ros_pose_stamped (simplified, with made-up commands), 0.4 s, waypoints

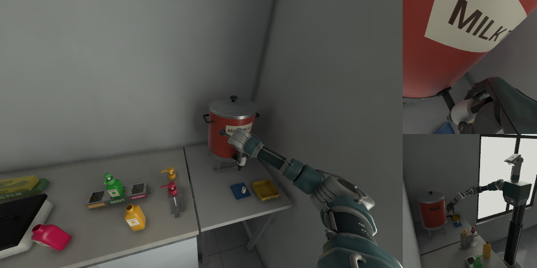R 568 -379 194, 0 0 -100, 46 -89 0, 34, tips 15 19 124, 24 69 125, 7 67 125, -10 40 64, -21 39 57. Base. Camera 138 -30 724, 78 -22 -58, -28 -96 0
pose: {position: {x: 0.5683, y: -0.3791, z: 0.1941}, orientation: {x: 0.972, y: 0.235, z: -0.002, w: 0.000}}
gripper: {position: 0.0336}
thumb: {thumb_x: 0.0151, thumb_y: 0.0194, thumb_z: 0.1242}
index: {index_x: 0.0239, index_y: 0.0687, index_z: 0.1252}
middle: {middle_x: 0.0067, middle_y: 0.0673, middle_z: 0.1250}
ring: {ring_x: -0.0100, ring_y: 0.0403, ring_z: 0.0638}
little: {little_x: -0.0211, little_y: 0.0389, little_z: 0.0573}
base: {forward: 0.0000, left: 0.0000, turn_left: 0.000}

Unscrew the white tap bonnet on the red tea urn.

pose: {position: {x: 0.5682, y: -0.3796, z: 0.1941}, orientation: {x: 0.892, y: 0.452, z: 0.001, w: 0.001}}
gripper: {position: 0.0163}
thumb: {thumb_x: 0.0174, thumb_y: 0.0568, thumb_z: 0.1111}
index: {index_x: 0.0211, index_y: 0.0492, index_z: 0.1189}
middle: {middle_x: 0.0056, middle_y: 0.0501, middle_z: 0.1176}
ring: {ring_x: -0.0099, ring_y: 0.0403, ring_z: 0.0593}
little: {little_x: -0.0201, little_y: 0.0399, little_z: 0.0543}
